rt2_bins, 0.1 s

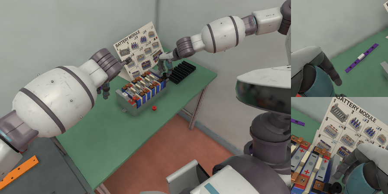R 752 -168 166, -1 -2 -100, 100 8 -1, 32, tips 21 32 153, 33 84 154, 9 84 154. L 640 259 308, 1 -1 -100, -93 -35 0, 11, tips 22 -36 153, 23 -81 155, 9 -54 93. Base. Camera 101 331 850, 58 -32 -75, -50 -87 -2

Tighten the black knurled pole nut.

0 128 128 128 128 128 152 187 128 128 128 128 128 128 128 128 128 128 128 128 128 128 128 230 128 128 128 128 128 128 128 128 128 128 128 128
